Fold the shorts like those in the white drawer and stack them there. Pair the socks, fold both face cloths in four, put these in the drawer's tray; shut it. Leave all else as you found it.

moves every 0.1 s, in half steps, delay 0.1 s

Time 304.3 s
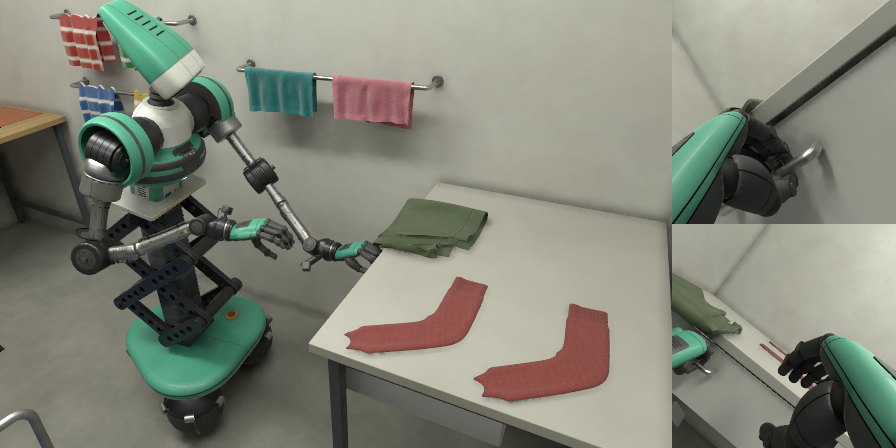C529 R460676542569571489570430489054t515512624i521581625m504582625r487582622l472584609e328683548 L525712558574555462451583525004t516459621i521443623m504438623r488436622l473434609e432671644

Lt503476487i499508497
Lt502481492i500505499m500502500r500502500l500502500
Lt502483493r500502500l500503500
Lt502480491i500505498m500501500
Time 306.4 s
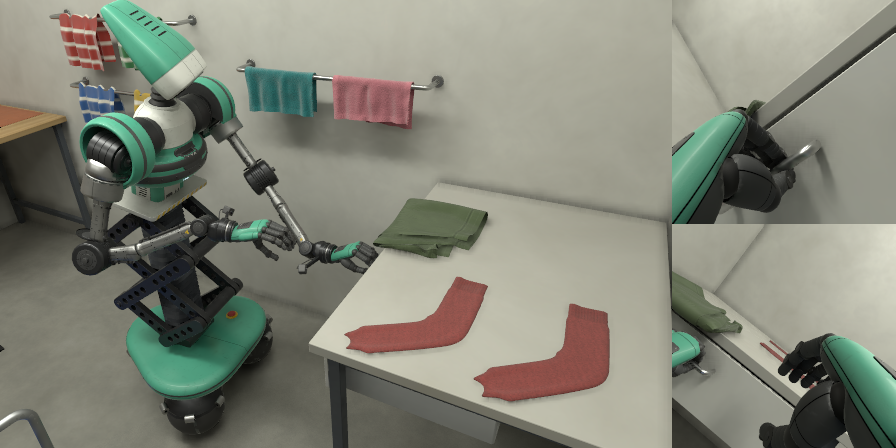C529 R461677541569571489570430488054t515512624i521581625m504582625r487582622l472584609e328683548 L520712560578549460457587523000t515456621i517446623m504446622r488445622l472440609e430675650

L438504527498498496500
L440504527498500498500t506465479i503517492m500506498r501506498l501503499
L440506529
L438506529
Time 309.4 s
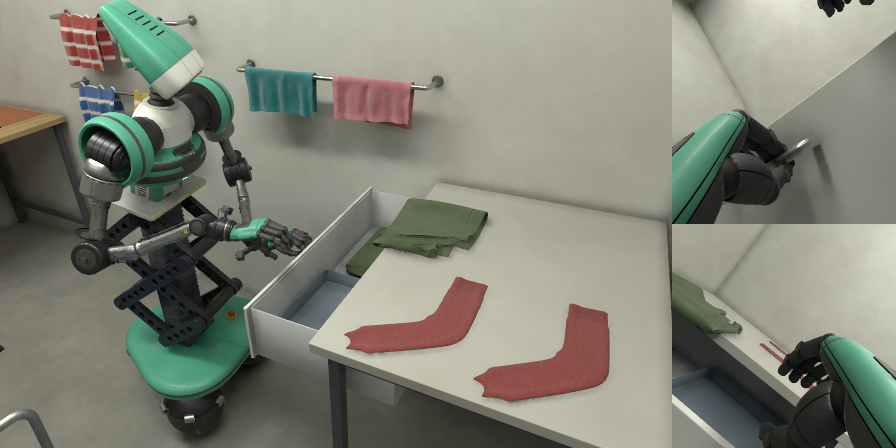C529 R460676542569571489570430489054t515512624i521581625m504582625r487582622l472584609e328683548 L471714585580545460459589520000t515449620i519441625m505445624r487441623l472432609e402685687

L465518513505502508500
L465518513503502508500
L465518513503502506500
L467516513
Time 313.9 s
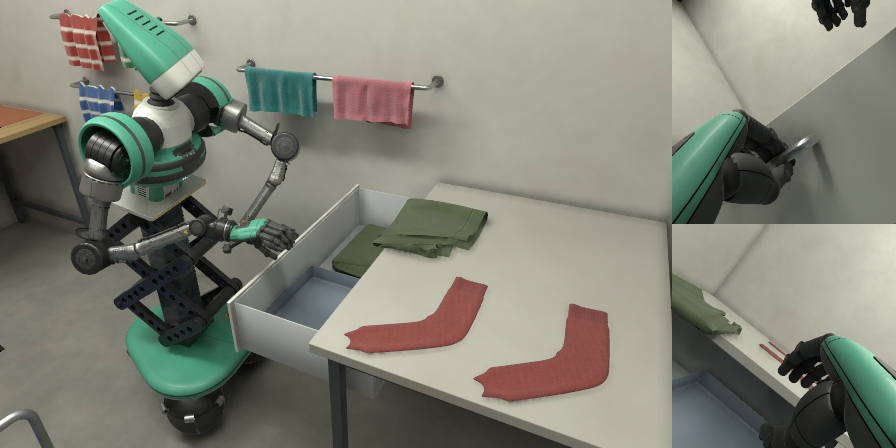C529 R460676542570571489570429489054t515512624i521581625m504582625r487582622l472584609e327683548 L459714591576550459455586523000t516449620i520438626m505444625r487440623l473431610e454650655

Lt499502500i499501499m500499499r500500499l500499500
Lt500503500i500502499m500500498r501501499l500499500
Lt500503500i500502499r501501498l500499500
Li500503499
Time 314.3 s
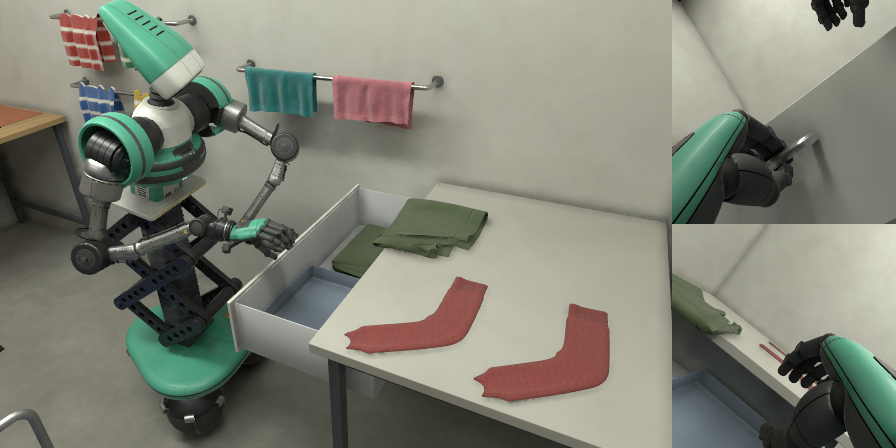C529 R460676542570571489570429489054t515512624i521581625m504582625r487582622l472584609e327683548 L458714591576551459455586523000t515451620i519433626m505439625r487435624l473427610e453650655

Li499504499m500503498r500503498
Li499505498r500504498l499501499
Lm500504497r500505498
Li500506498r500505498
Lm501504497r500506498
L489508511i500506499m501505497
Lr501506498
Lt500509502i501502499m500500498r501502498l500498500
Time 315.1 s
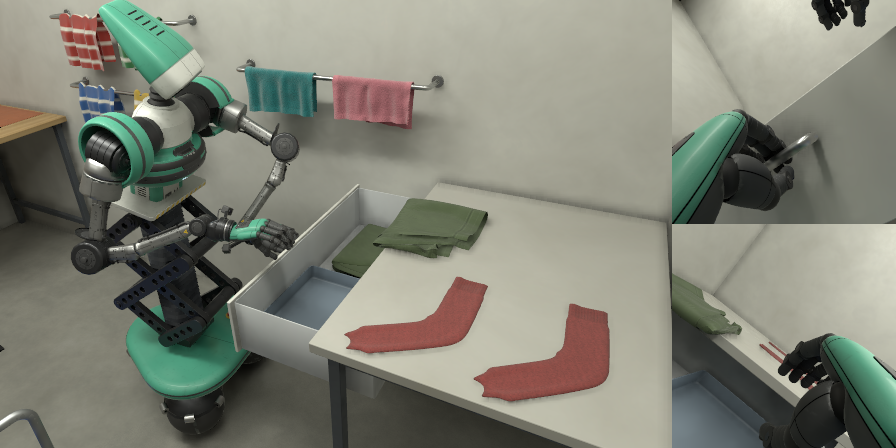C529 R460676542570571489570429489054t515512624i521581625m504582625r487582622l472584609e327683548 L459714591576551459455586523001t515453620i518434625m505439624r487436622l473427609e453650655

L491506509502498502500t500516503i501499499m499495499r501499498l500495500
L493500507504498504500t500514503i502501499m499496500r500502498l500497500e501504514
L496494504506496505500t500515503i502495500m499491501r500497498l500494500e504500522
L500492502507496507500t500509501i502496500l500497500
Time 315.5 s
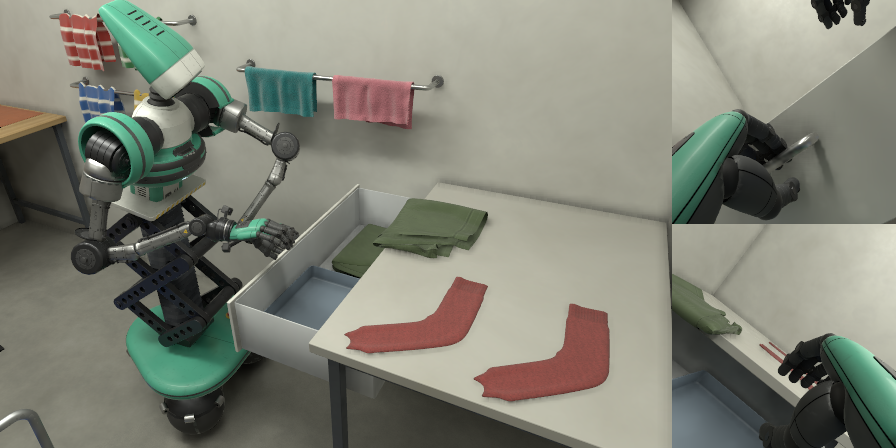C529 R460676542570571489570429489054t515512624i521581625m504582625r487582622l472584609e327683548 L458713591575553461453585524021t515469624i521433625m504433624r488433621l473422609e454650657

L500494504507498509500t500510501i501491501m499491501r500493499l500494500e506496524
L500492502507498509500t500504500i500497501m500499501r500496500l500499500
L500492502507498511500t500505500i500496500m500498501r500495501l500498500e506494528
L500488502505500512500t500504500i500499500e507492530
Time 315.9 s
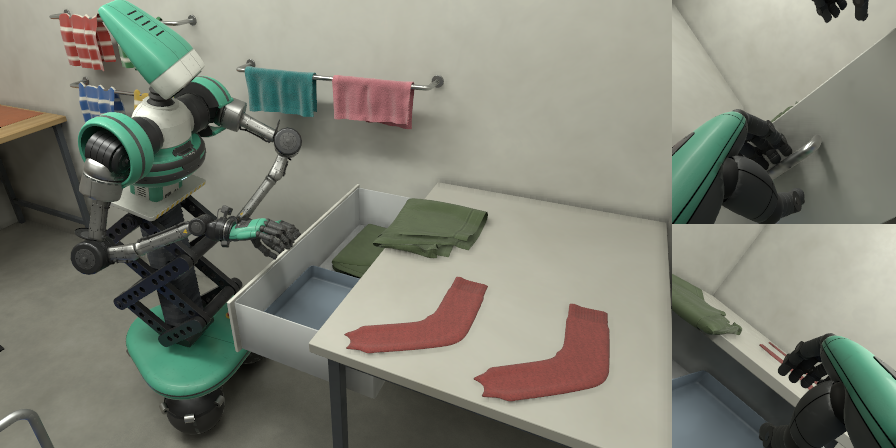C529 R460676542570571489570429489054t515512624i521581625m504582625r487582622l472584609e327683548 L458711591572559464448581527036t515477624i521426626m504427625r488428620l473418609e455648660

L500488502505500512500t500504500m500498500r500497501e504492528
L500488500505500510500l500502500e504492526
L498486500505500510500l500503500e504492524
L496486500505500510500l500504500e504494524
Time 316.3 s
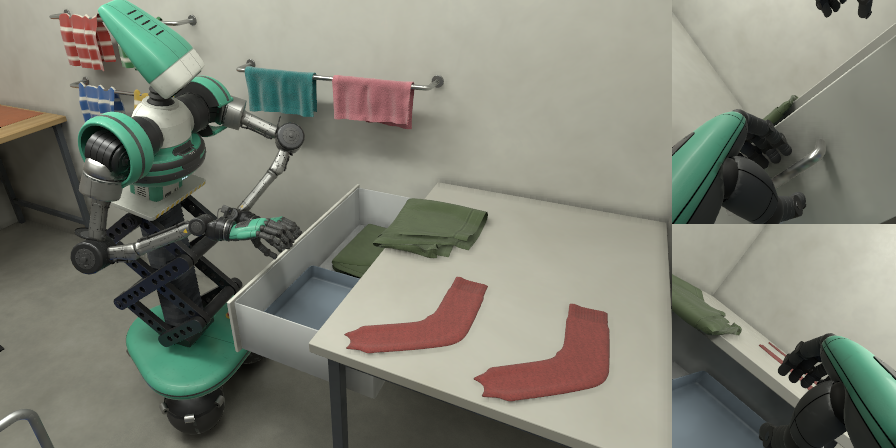C529 R460676542570571489570429489054t515512624i521581625m504582625r487582622l472584609e327683548 L458709592567567467440574530042t515481624i521425626m504425625r488424621l473419609e457646667

L498484500505500508500e502494524
L498482500505500508500e502494524
L498482502503500508500e502494524
L498482500503500508500e502496524
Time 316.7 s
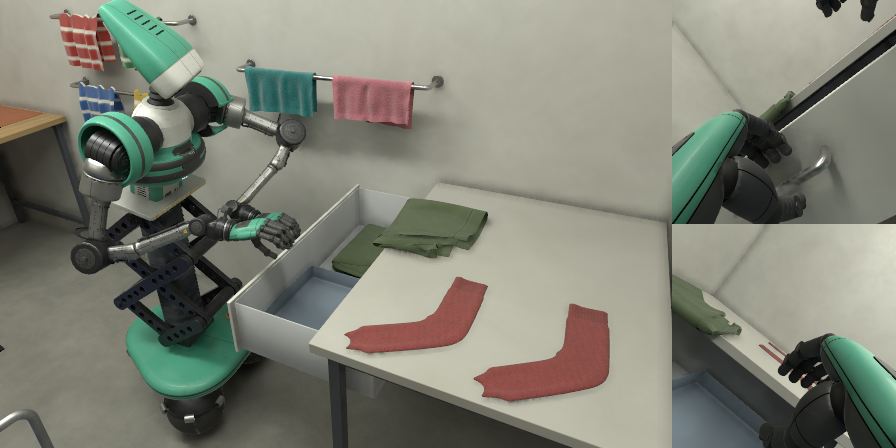C529 R460676542570571489570429489054t515512624i521581625m504582625r487582622l472584609e327683548 L457706592563571469437570533042t515481624i521425626m504425625r488424621l473422609e457645671

L498482500505500508500e500496522
L498482500505500508500e500496522
L498484500503500506500e498498520
L498488500503500506500e497502516
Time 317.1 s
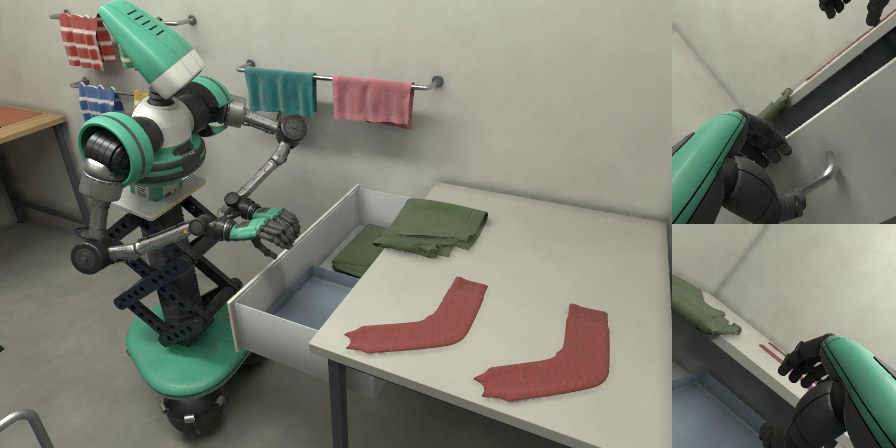C529 R460676542570571489570429489054t515512624i521581625m504582625r487582622l472584609e327683548 L457702592559576471433565535042t515481624i521425626m504425625r488424621l473422609e457644676

Le499502510
L500498500
hold
hold
Le491512513
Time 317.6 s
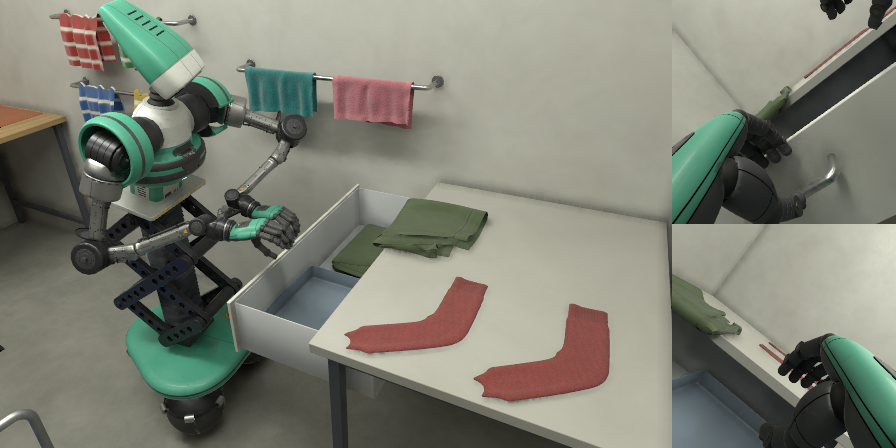C529 R460676542570571489570429489054t515512624i521581625m504582625r487582622l472584609e327683548 L457701592557577472431564535042t515481624i521425626m504425625r488424621l473422609e457645678

L498500498e477534534
Le464550547
L500500500498500500500e456554550
L500498500e452552548
